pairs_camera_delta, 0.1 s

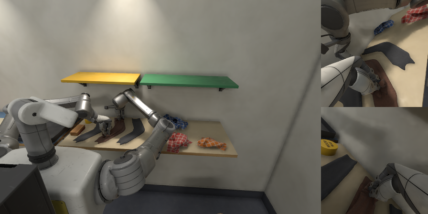R -301 81 1202, -4 85 53, -23 -52 82, 0, tips 17 41 135, 26 52 135, 8 54 136, -11 51 132. L -340 168 1038, -1 90 43, -61 33 -72, 0, tips 17 -42 135, 26 -54 136, 9 -55 136, -11 -51 132. Base. Camera 622, 2 -91 -42

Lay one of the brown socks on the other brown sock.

R: position x=-3 y=+11 z=-3 rotation rx=-3.0 ry=+0.2 rz=-0.6 thumb thumb_x=+6 thumb_y=+41 thumb_z=-21 index index_x=-8 index_y=-21 index_z=-11 middle middle_x=-3 middle_y=-12 middle_z=-7 ring ring_x=+0 ring_y=+0 ring_z=+0 | L: position x=-2 y=+3 z=-1 rotation rx=+0.6 ry=+0.4 rz=-0.8 thumb thumb_x=+6 thumb_y=-40 thumb_z=-20 index index_x=-8 index_y=+22 index_z=-11 middle middle_x=-3 middle_y=+12 middle_z=-6 ring ring_x=+0 ring_y=+0 ring_z=+0 | base forward=+0 left=+0 turn_left=+0.0
